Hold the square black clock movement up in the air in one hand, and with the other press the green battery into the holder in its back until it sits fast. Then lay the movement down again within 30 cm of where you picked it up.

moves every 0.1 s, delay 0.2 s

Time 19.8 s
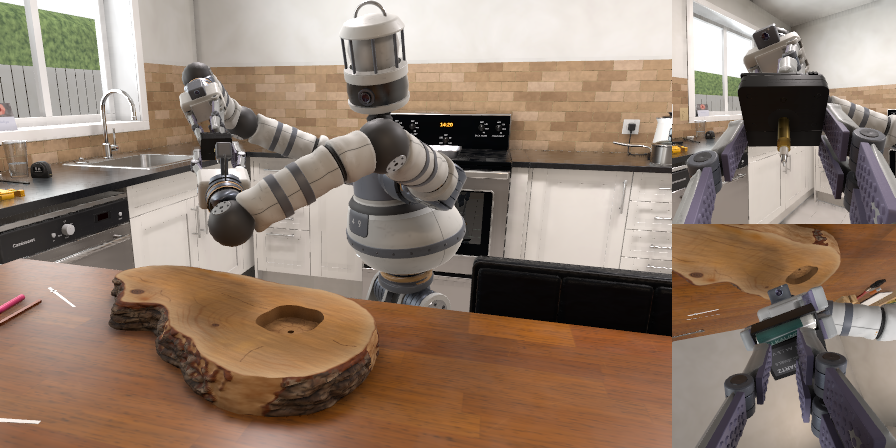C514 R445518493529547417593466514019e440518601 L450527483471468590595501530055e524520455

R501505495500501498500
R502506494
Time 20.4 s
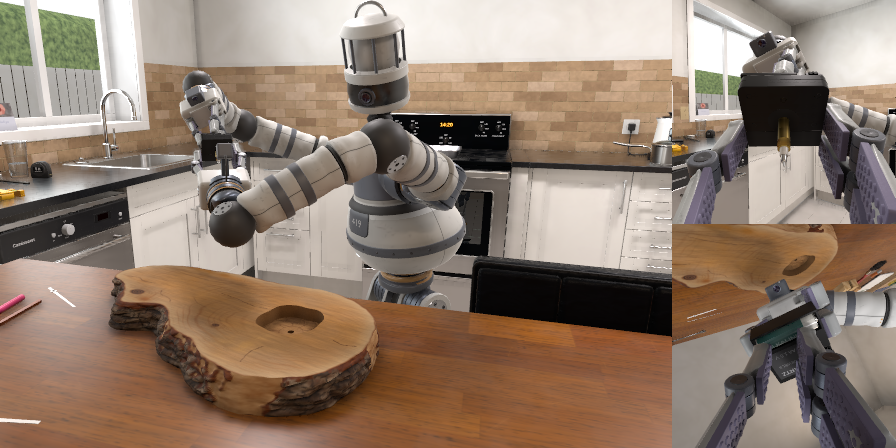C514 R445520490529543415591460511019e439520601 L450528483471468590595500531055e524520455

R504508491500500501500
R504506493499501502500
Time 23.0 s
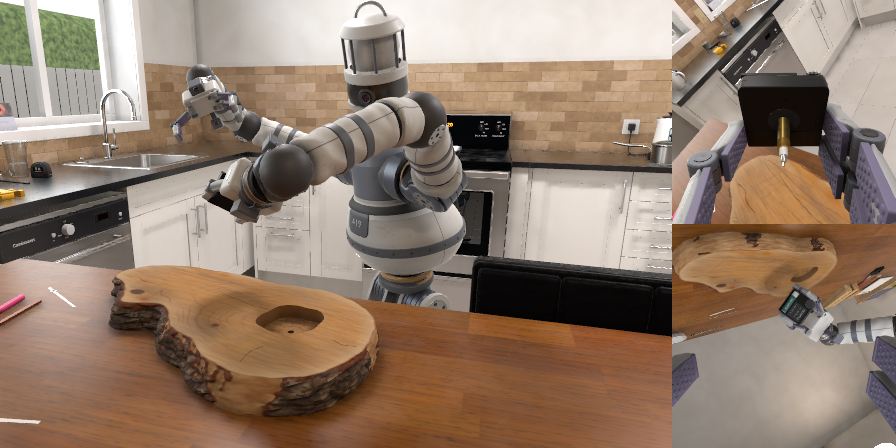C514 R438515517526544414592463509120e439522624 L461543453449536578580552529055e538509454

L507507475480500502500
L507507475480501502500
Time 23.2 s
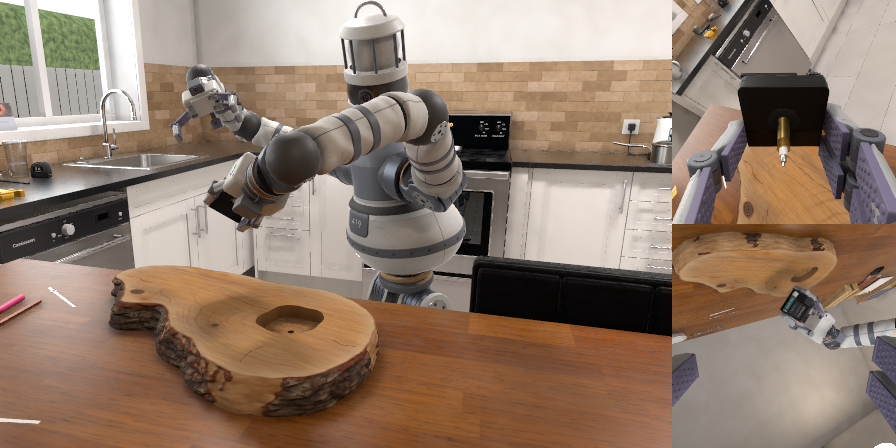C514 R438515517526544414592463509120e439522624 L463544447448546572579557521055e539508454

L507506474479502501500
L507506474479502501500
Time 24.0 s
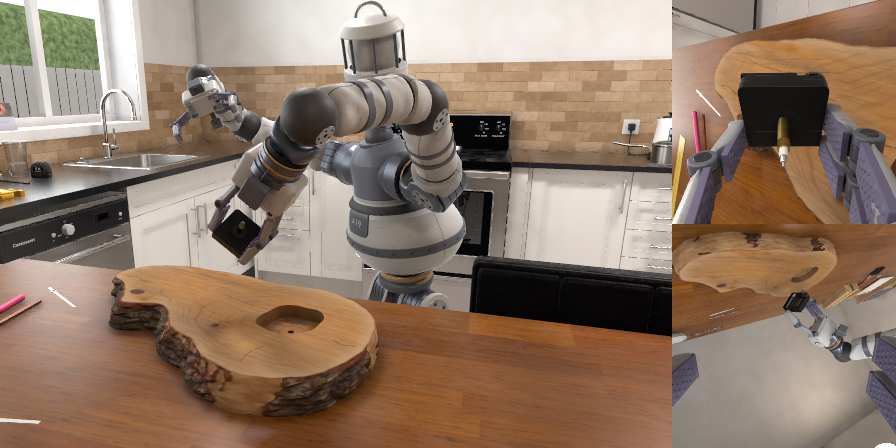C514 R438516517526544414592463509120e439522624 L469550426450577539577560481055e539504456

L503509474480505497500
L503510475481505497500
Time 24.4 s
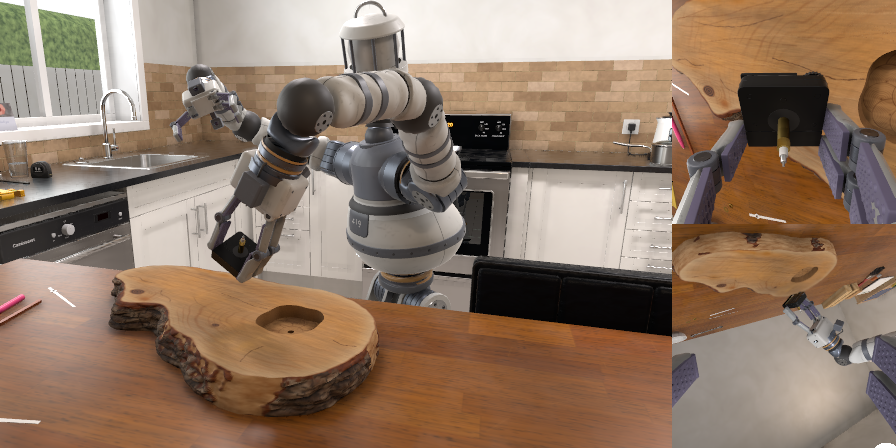C514 R438515517525544414592463509120e439522624 L470553415455587520577549460055e537504458

L499513476481505494500
L497515477481506494500
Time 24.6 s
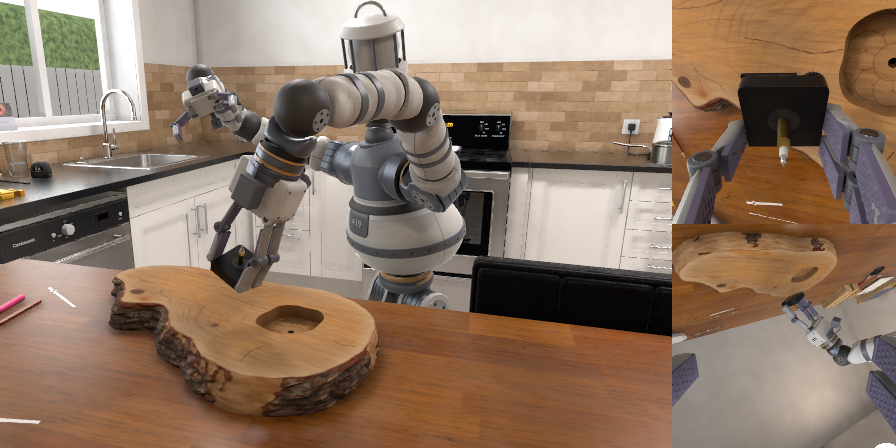C514 R438515517525544414592463508120e439522624 L471556410458590510577541451055e536503458

L496517478482506493500
L494517482482506493500
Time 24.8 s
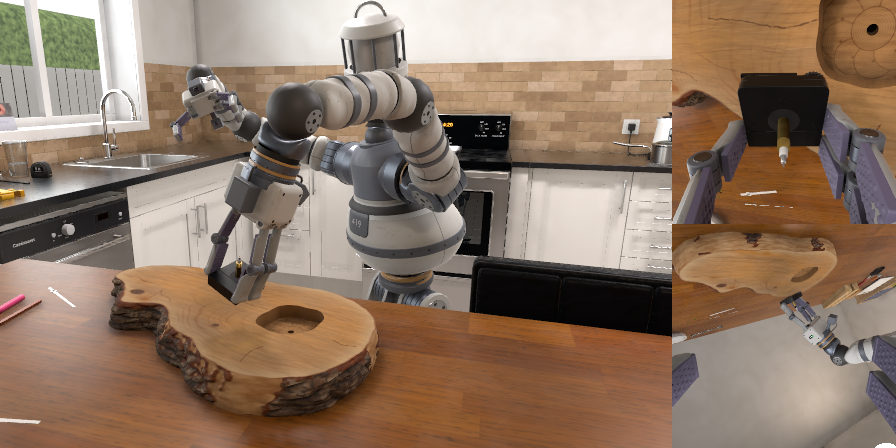C514 R438515517525544414592463508120e439522624 L471558405463593499576530443055e534503459

L493517485482505493500
L492515489485505493500
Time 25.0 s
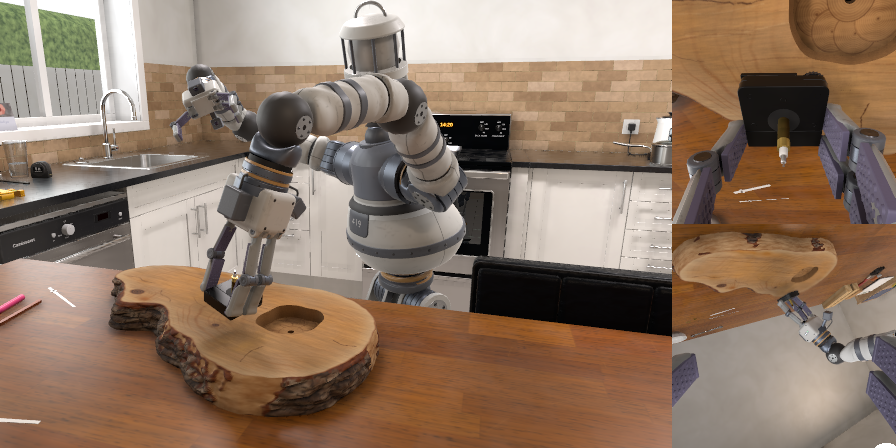C514 R438515517525544414593463508120e439522624 L470563400468594487574516435055e530504461

L493513492490503495500
L494511495495501497500
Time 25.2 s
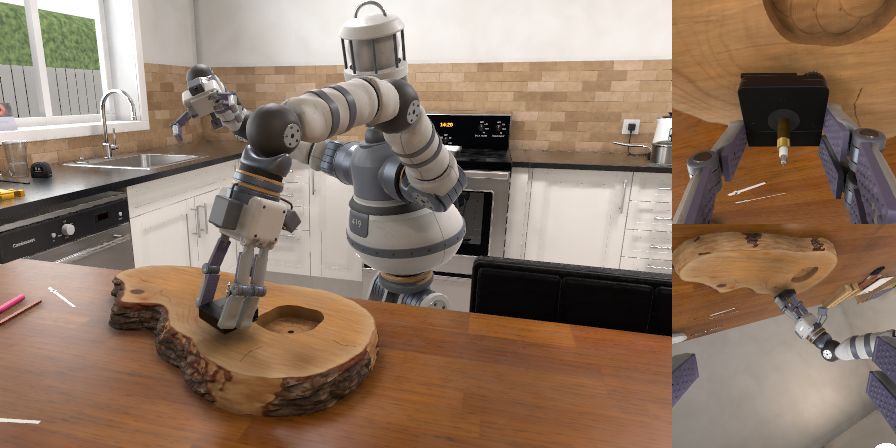C514 R438515517525544414593463508120e439522624 L468566397472593477572504431055e527504462

L496508497
L498504499499500500500
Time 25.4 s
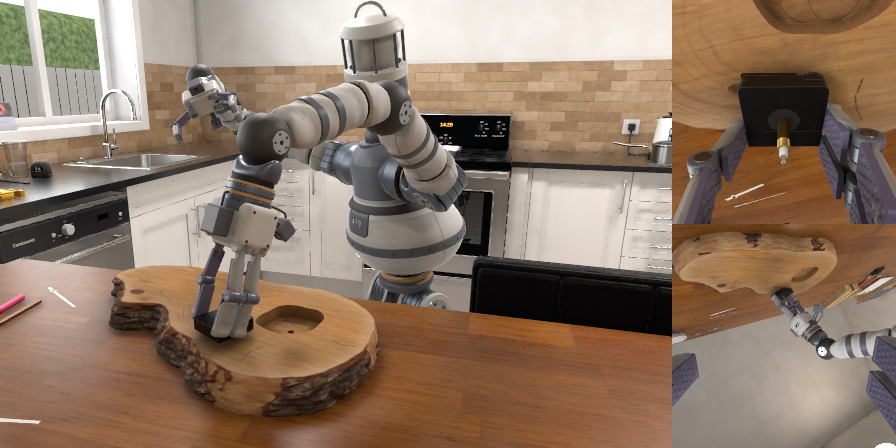C514 R438515517525544414592463508120e439522624 L467568396474593474572500430055e526505463

hold
hold
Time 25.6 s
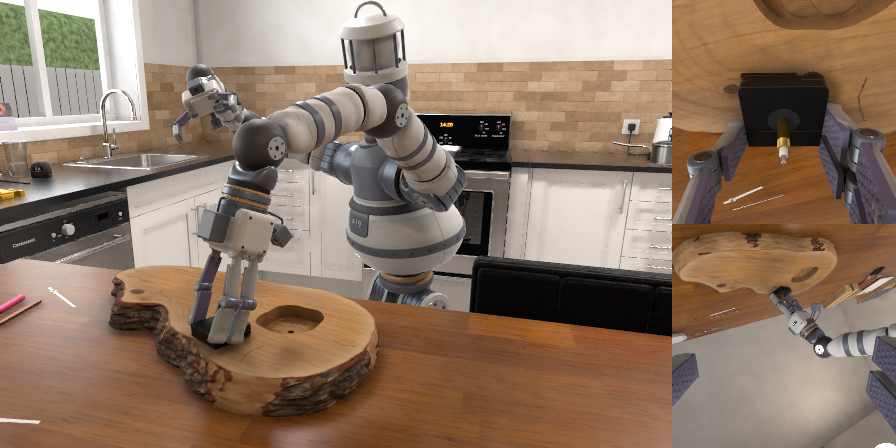C514 R438515517525544414592463508120e439522624 L466569396475593473572499430055e524506463

hold
L500500500500500500520
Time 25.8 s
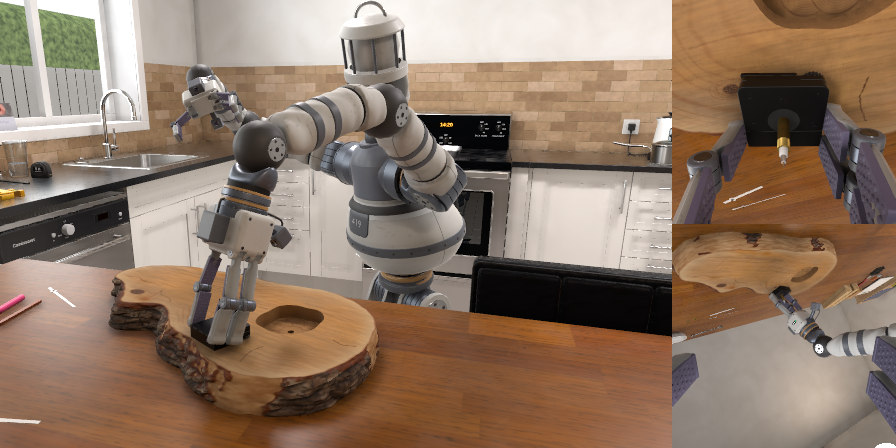C514 R438515517526544414592463509120e439522624 L466569396474593472572499430055e524506463

hold
hold
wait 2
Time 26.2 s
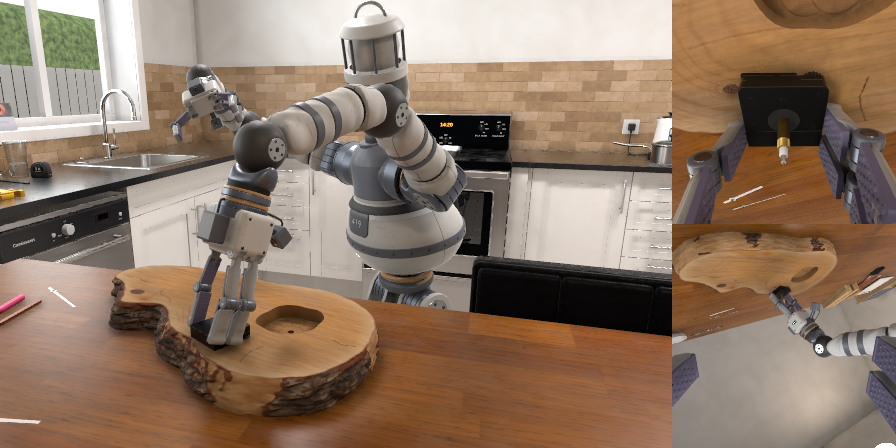C514 R438515517526544414592463509120e439522624 L466569396474593472572499430063e524506463

hold
L501495502
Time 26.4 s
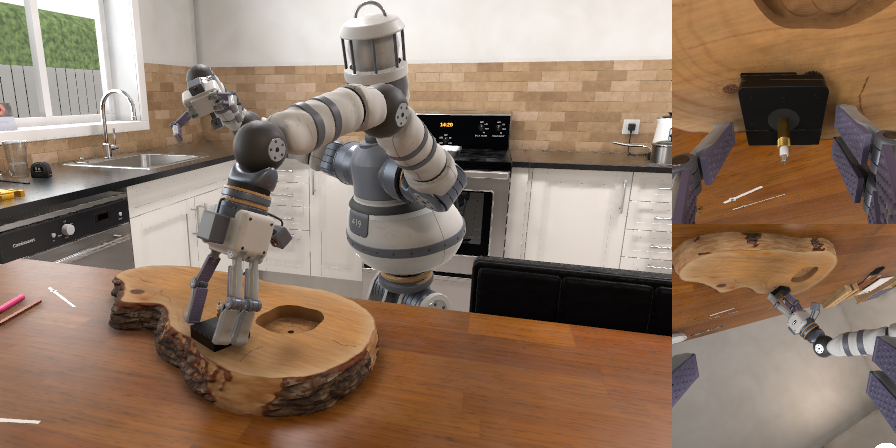C514 R438515517526544414592463509120e439522624 L466569396474593472572499430075e524506463

L504487504
L508476508500500501540
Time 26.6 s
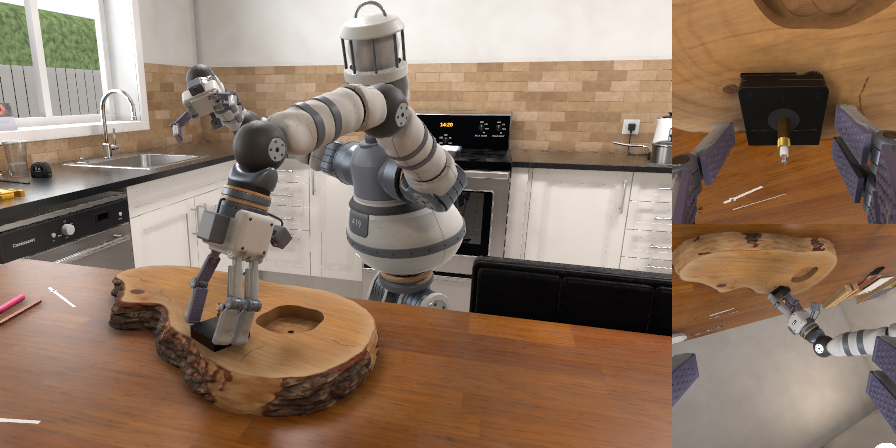C514 R438515517526544414592463509120e439522624 L466569396474593472572499430075e524506463

L512465512498500502540
L516460515496500504540
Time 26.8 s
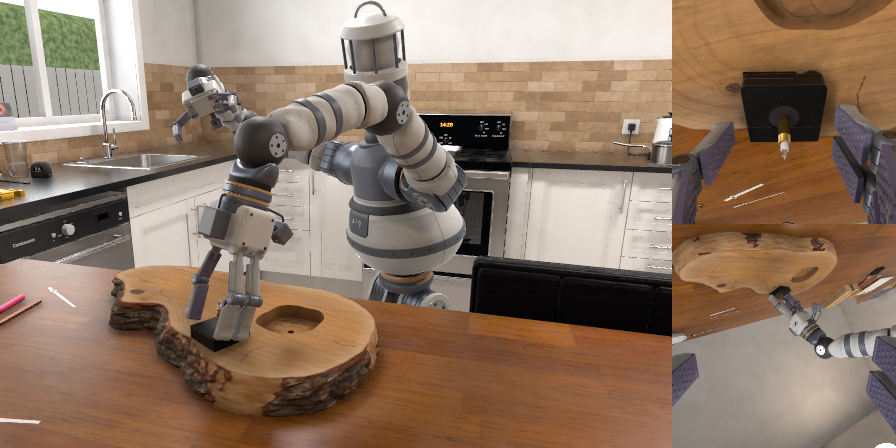C514 R438515517526544414592463509120e439522624 L467566397474593472572499430076e526502465

L520459516495500505540
L521466515495500505540
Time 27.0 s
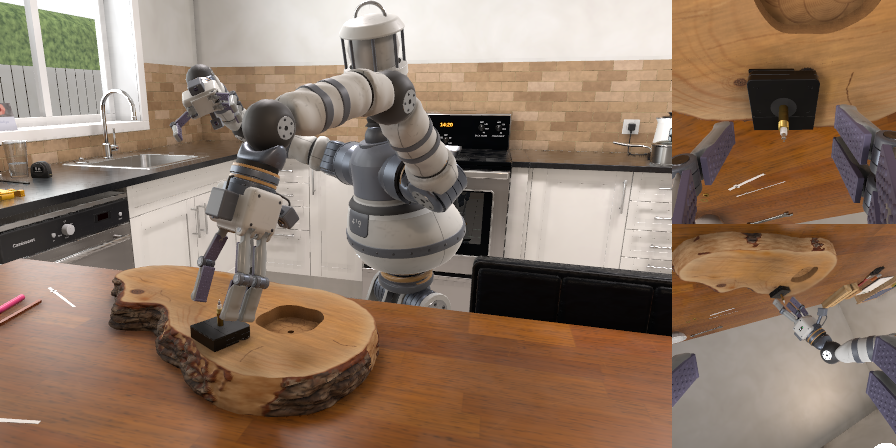C514 R438515517526544414592463509120e439522624 L469560399473592471572499430076e528499466

L518475512496500504534
L512485508497500502500
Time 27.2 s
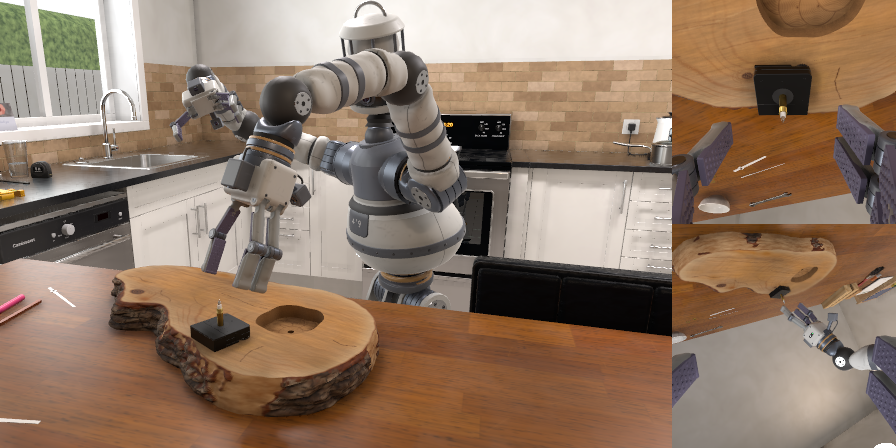C514 R438515517526544414592463509120e439522624 L473552402469590468572499430086e535491471

L505493504
L501498501500500500500
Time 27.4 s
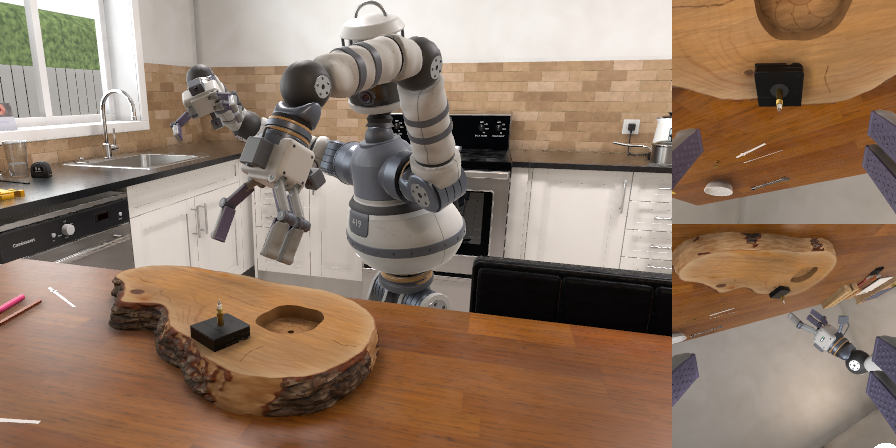C514 R438515517526544414592463509120e439522624 L478545405466587464572499430115e542485476

hold
hold
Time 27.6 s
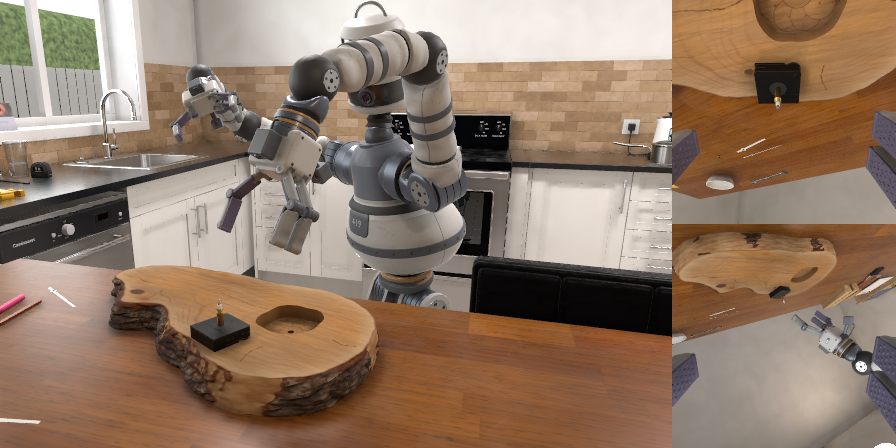C514 R438516517526544414592463509120e439522624 L478544406466587463572499430120e542484477

hold
hold
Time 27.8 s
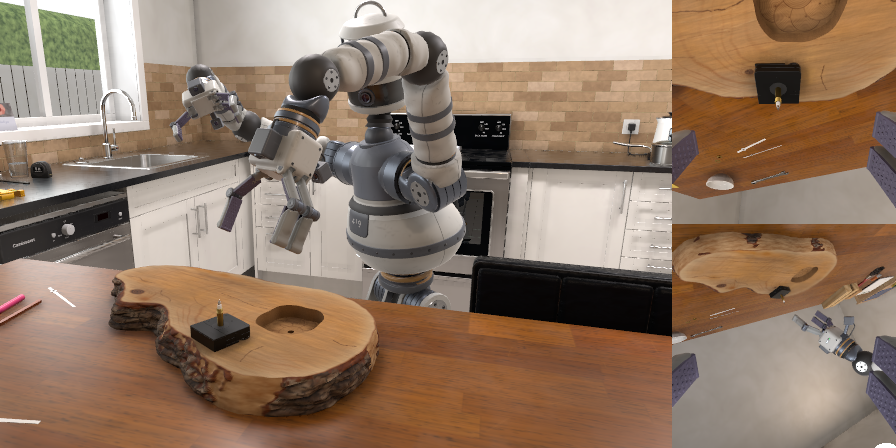C514 R438516517526544414592463509120e439522624 L478545406466587464572499430120e542484477

hold
hold
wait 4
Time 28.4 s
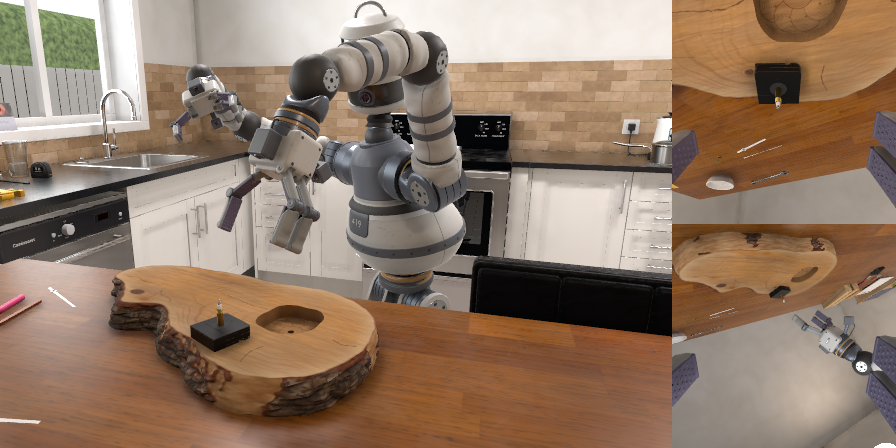C514 R438515517526544414592463509120e439522624 L478545406466587464572499430120e542484477

hold
hold
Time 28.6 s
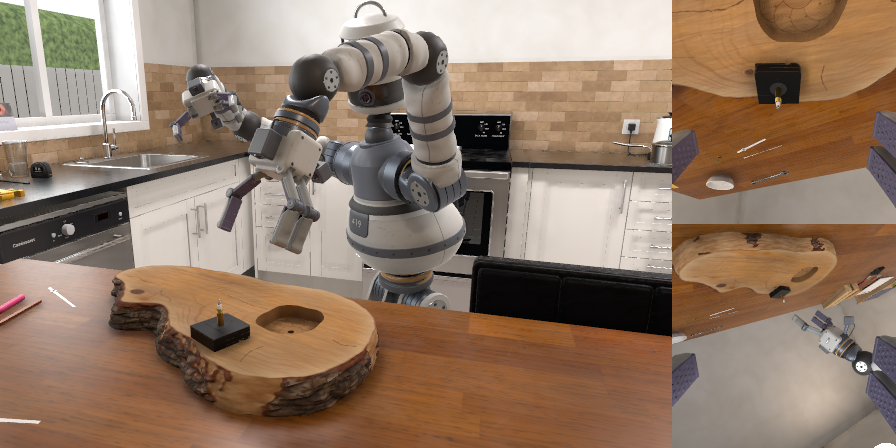C514 R438515517526544414592463509120e439522624 L478545406466587464572499430120e542484477

hold
hold
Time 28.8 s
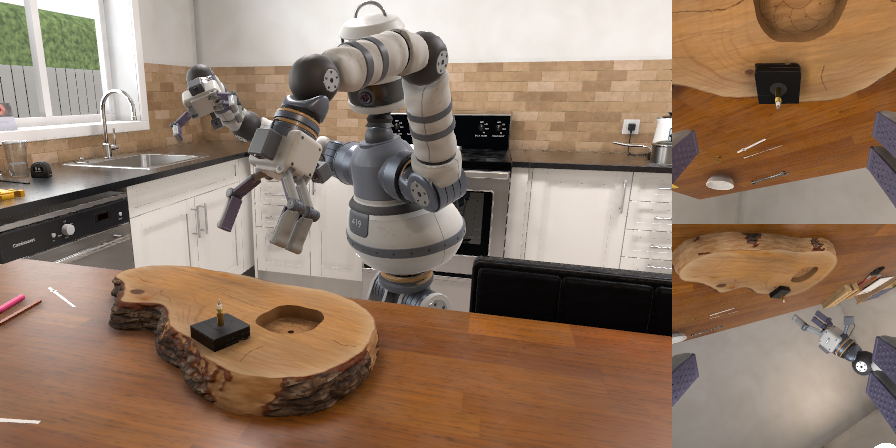C514 R438515517526544414592463509120e439522624 L478545406466587464572499430120e542484477

hold
hold
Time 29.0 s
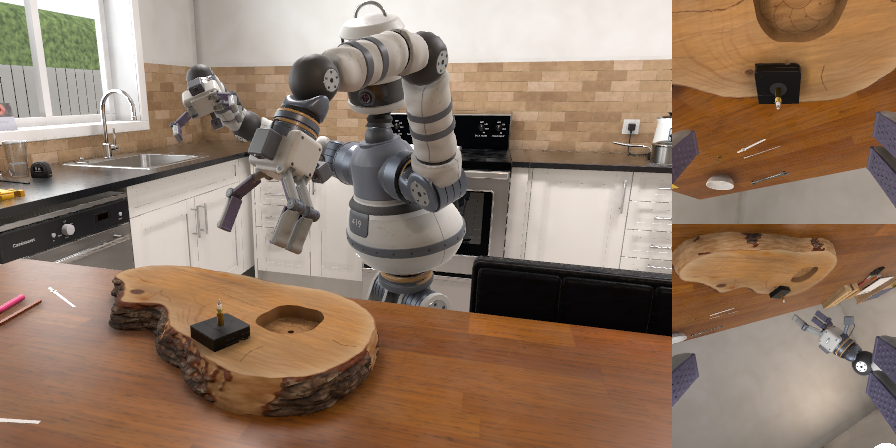C514 R438515517526544414592463509120e439522624 L478545406466587464572499430120e542484477

hold
